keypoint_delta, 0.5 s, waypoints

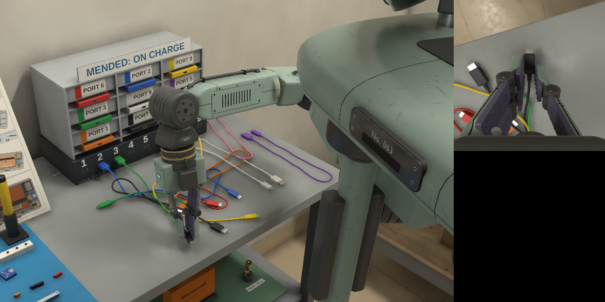R -63 697 858, 9 98 -16, -90 1 -44, 12. Base. Camera 737, 1 52 85, 100 -2 0

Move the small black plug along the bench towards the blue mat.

R425502474466499473483499506 B500500500
